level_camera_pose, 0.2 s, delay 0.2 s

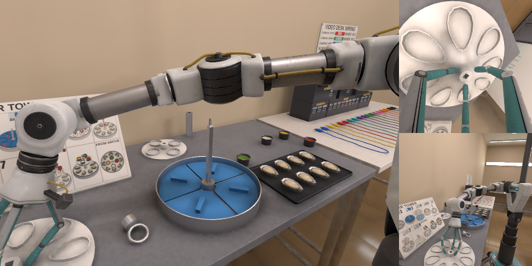R -363 403 293, -31 91 -28, -68 -42 -60, 50, tips 0 -30 199, 28 16 199, -28 16 200. Base. Camera 1253, 1 38 92, 100 -1 0
R409601323469591472432458440050t500500500i500500500m500500500 B500500500

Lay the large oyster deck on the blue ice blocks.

R409602323469591472431458440042t500505500i496498500m505497499
